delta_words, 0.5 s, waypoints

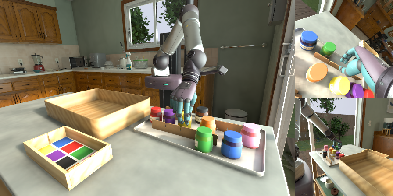R 126 224 485, -4 100 -5, -57 -6 -82, 13, tips 15 32 124, 23 60 125, 6 61 125, -10 40 66, -22 39 60. Base. Camera 298, -1 27 96, 100 5 0

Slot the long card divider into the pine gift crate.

R down 10 tipaway 0 open 1t500500501i500501501m500500501r500500499l501500499 B500500500
